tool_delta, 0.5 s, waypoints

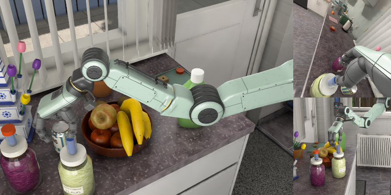R -247 708 697, 0 100 0, -100 0 -7, 46, tips 19 24 148, 31 89 150, 8 89 150, -13 48 80. Base. Camera 993, 1 63 78, 100 -2 0

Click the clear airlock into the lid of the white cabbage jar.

R500502510499500500501t500500500i500500500m500500500r500500500 B500500500
